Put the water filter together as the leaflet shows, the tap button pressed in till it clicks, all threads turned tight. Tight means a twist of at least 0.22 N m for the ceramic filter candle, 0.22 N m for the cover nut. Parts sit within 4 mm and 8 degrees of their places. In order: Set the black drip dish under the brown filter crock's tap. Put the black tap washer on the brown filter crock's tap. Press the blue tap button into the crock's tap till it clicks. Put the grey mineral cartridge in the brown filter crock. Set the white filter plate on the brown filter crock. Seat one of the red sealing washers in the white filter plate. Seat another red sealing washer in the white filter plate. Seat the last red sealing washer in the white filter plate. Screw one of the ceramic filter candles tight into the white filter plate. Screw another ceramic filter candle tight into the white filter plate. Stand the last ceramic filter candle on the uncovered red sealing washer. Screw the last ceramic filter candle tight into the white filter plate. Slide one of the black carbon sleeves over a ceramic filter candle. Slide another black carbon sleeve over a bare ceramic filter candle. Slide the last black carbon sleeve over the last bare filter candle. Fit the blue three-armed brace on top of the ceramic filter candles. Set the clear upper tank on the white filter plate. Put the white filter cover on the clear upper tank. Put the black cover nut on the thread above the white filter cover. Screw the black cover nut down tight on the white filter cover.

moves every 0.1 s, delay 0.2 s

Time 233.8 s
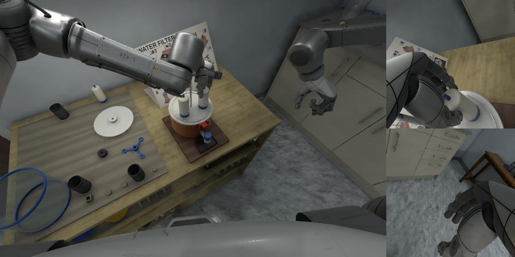C556 R604615352500600499591500459042t514522634i526579635m507580635r489544571e628523307 L509609368500600499456499410031t515474634i526426635m506427635r489456567e415532327 E494556

L498498499500521499500t502473492r500499497
Lt502473492i498515496m501513495r500499497
Lt502473492r500499497
Lt502473492r500499498
Lt501480495i499511497m500510497
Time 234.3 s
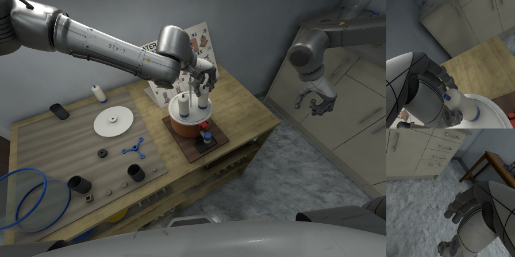C556 R604615352500600499591500459042t514522634i526579635m507580635r489544571e628523307 L509609368500600499427500432031t515474634i525426635m506427635r489455562e410528325 E494555

Lt500493499i500504499m500504499r500500501
Lt500501500i500499500m499500500
Lm500499500
Li500499500
Lt500501500m501499500
Lt500503500i500498500m500497500
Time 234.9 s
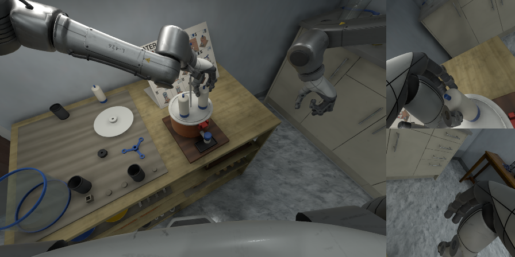C556 R604615352500600499591500459042t514522634i526579635m507580635r489544571e628523307 L509609368500600499426500432035t514476634i526424636m505426636r489455562e410528324 E494555

Lt499505500i500494500m501493500r500501503
Li500495500m501493499r500501506
Lt500502500i500497500m501496500r500501506
Lm501500500r500501505
Lt500499500m500501500r500500504
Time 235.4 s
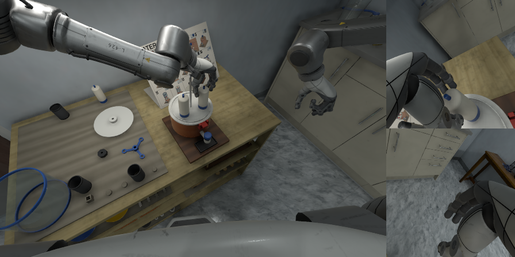C556 R604615352500600499591500459042t514522634i526579635m507580635r489544571e628523307 L509608368500600499426500433046t513480634i526419636m506418635r489456566e410528324 E494556

hold
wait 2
Lm500499500
L499495498
L499490498
L499482499e503483497
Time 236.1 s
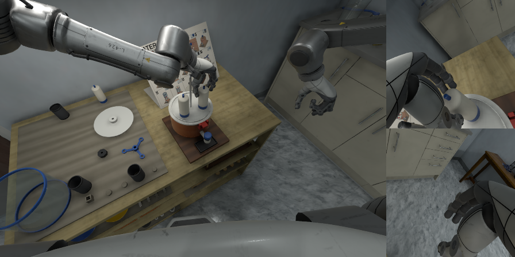C556 R604615352500600499591500459042t514522634i526579635m507580635r489544571e628523307 L509609368500600499426500433045t514480634i526418636m507419635r489456571e410528324 E494555

L499473499t500502500i500498500m500499500e504475495
L498462498t499504500i500496500m500496500e503468492
L496455499
L487458502500499500500
L477466506
